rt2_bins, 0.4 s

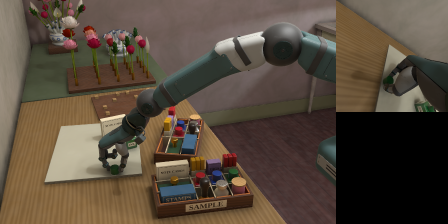R 362 684 28, 0 0 -100, 42 91 0, 11, tips 15 28 124, 16 64 125, 7 44 68. Base. Camera -547 720 637, 88 -19 -44, -23 -97 -2

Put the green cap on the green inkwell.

0 140 122 144 128 128 123 255 128 128 128 128 128 128 128 128 126 128 128 128
